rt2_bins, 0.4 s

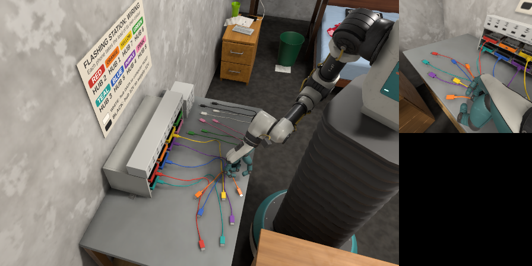R 338 -268 839, 19 40 -90, 80 -59 -9, 11, tips 18 29 107, 17 65 108, 6 43 74, -10 40 66, -21 39 60. Base. Camera 846 45 1768, -45 -47 -76, -72 69 0

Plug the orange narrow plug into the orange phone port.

0 138 134 117 124 130 160 228 128 128 128 128 128 128 128 128 128 128 128 128 128 128 128 128 128 128
